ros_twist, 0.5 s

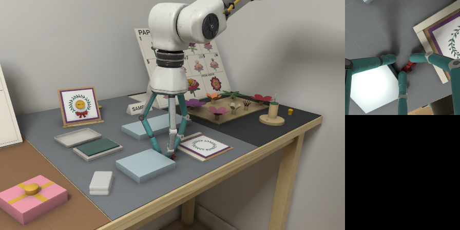R 476 -28 16, 1 0 -100, -90 -43 -1, 27, tips 0 -19 200, 18 10 200, -17 10 199. Base. Camera 43 435 329, 63 -70 -33, -73 -68 4

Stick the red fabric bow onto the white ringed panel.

twist: {linear: {x: -0.001, y: 0.000, z: -0.002}, angular: {x: 0.00, y: 0.00, z: 0.00}}
gripper: {position: 0.014}
thumb: {thumb_x: 0.000, thumb_y: 0.017, thumb_z: -0.003}
index: {index_x: -0.011, index_y: -0.005, index_z: -0.004}
middle: {middle_x: 0.011, middle_y: -0.005, middle_z: -0.004}
cmd_vel: {linear: {x: 0.000, y: 0.000}, angular: {z: 0.000}}
